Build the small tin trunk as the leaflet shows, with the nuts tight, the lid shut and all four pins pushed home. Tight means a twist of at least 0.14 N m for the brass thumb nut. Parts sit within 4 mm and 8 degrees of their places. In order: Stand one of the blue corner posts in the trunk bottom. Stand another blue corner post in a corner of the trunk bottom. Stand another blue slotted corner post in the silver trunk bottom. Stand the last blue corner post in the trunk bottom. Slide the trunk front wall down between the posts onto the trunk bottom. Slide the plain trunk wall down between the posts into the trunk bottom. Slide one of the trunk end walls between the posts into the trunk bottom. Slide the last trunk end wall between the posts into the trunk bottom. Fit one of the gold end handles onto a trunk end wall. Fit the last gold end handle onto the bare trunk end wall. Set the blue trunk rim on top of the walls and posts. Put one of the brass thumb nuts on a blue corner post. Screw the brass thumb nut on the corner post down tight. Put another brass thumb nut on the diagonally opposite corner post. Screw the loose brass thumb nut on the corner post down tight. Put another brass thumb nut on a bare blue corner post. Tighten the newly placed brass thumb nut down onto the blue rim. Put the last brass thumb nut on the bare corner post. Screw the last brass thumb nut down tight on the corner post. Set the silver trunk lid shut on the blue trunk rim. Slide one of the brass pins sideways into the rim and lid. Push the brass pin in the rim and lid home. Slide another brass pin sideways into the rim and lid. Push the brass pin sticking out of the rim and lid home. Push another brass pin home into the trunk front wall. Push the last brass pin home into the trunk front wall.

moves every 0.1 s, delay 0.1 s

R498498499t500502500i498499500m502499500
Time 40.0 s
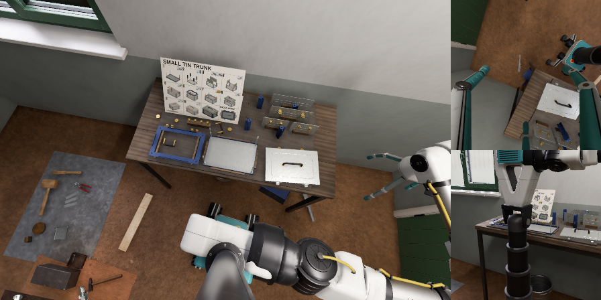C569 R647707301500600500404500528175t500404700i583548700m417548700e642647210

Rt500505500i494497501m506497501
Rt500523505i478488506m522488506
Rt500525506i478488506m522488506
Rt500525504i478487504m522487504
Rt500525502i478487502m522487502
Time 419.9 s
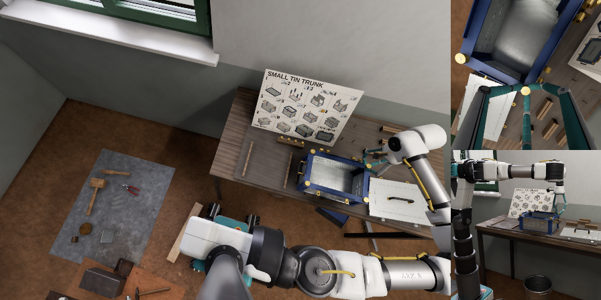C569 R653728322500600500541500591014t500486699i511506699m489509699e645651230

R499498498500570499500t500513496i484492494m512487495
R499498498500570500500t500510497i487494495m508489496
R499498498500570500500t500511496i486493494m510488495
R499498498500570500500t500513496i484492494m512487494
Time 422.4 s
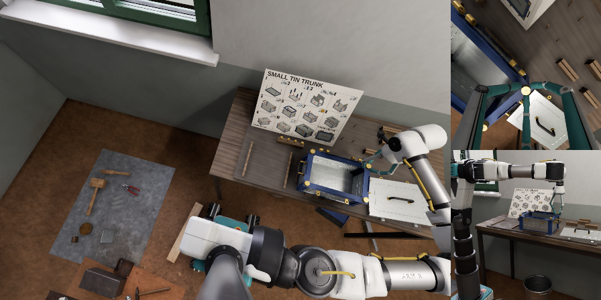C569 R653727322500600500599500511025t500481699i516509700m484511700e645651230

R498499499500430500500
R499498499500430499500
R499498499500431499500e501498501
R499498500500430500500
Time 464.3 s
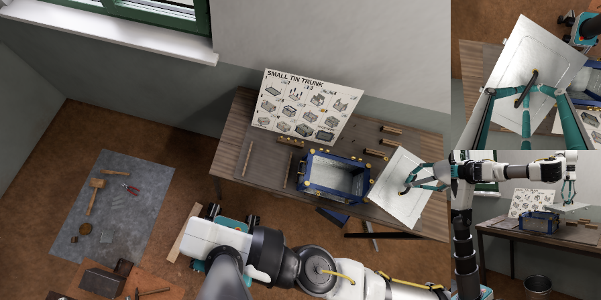C569 R667702298500600501419499559000t500496699i504504699m496504699e642648210

R467499508500459500500
R467500508500459500500
R468501508500459500500
R468501508500459500500
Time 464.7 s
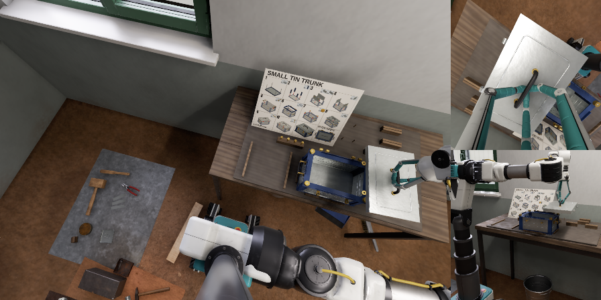C569 R656702301500600501401500513000t500496699i504504699m496504699e642648211

R468501508500459500500
R467501509500459500500
R466502509500459500500
R464503509501459500500
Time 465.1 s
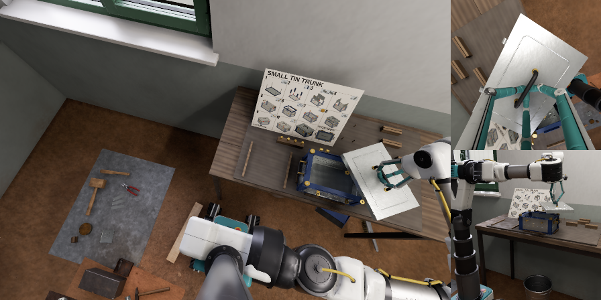C569 R646703304500600500407500464000t500496699i504504699m496504699e642649213

R462503509501459500500
R460503510501459499500
R457503511500459499500
R455505512500462500500
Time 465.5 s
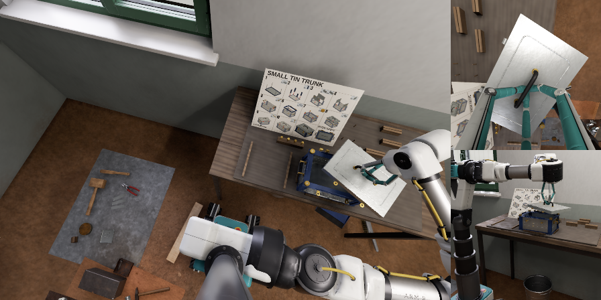C569 R633705307500600501435501424000t500496699i504504699m496504699e643649216

R457508511500468500500
R463512509500475500500
R475515506500485500500
R486515503500493500500
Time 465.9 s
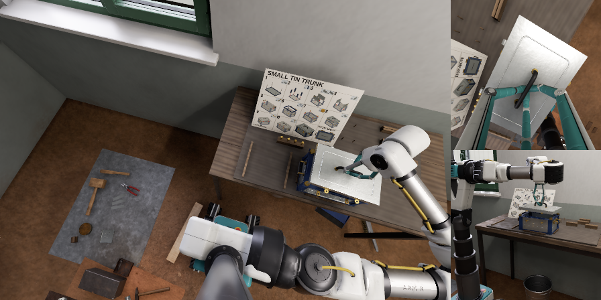C569 R619709311500600501468501405000t500496699i504504699m496504699e644651223

R495510501
hold
hold
R498498499
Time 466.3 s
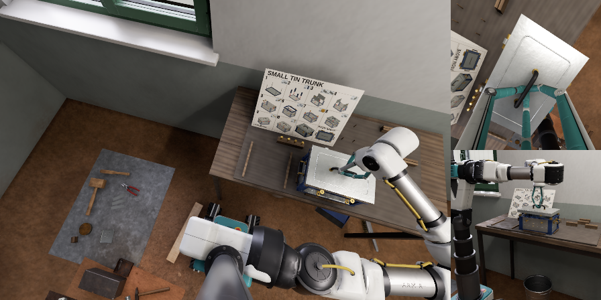C569 R618713311500600501471501404000t500496699i504504699m496504699e645652224

hold
hold
hold
hold
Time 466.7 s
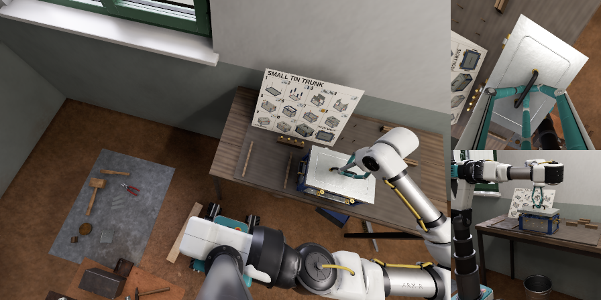C569 R618713311500600501471501404000t500496699i504504699m496504699e645652224

hold
R499498499
hold
hold
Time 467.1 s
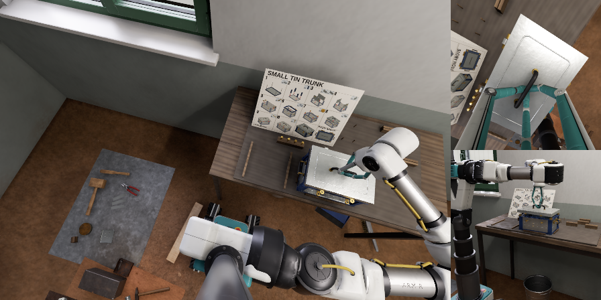C569 R618713311500600501471501404000t500496699i504504699m496504699e645652224

R498499500
R498501501
R499503502
R499503502
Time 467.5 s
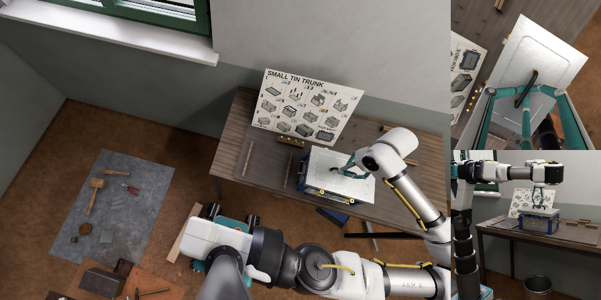C569 R618714312500600501471501404000t500496699i504504699m496504699e645652224

R499503501
R498502500
R498502499
R499503499
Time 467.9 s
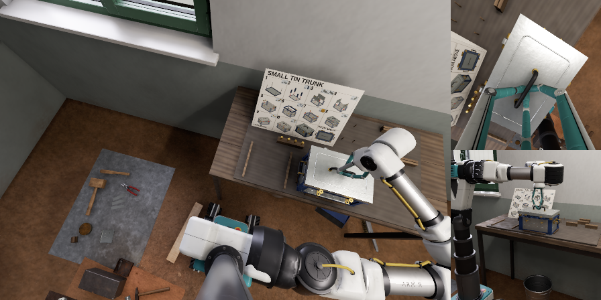C569 R618716312500600501471501404000t500496699i504504699m496504699e645653225

R499503499
R499504499
R498504500
R498504499
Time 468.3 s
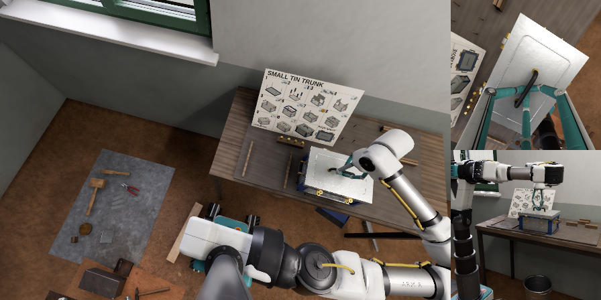C569 R618718312500600501471501404000t500496699i504504699m496504699e645653224

R498503499
R498502499
R498501500
R498500500
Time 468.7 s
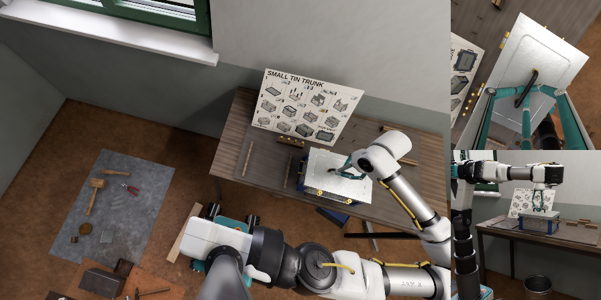C569 R618720312500600501471501404000t500496699i504504699m496504699e644653224

hold
hold
R499500499
Rt500507496i490493495m510493494
Rt500494499i503500499m497500498
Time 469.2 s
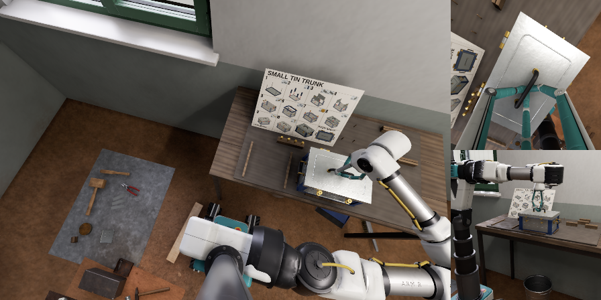C569 R618720312500600501471501404000t500497699i504504699m496504699e645653224

R498499500t500484500i512506500m488506500
Rt500484501i513507501m487507501
hold
hold
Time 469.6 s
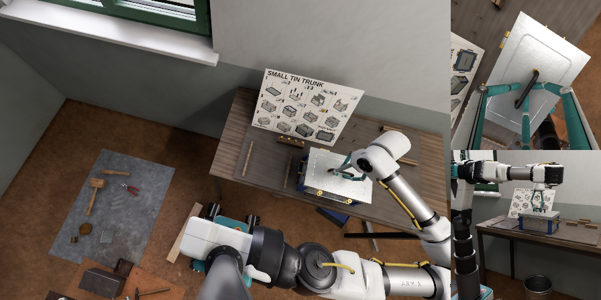C569 R618720312500600501471501404025t500480699i516509699m484509699e645654225

hold
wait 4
R499491499
R499483499
R499474499
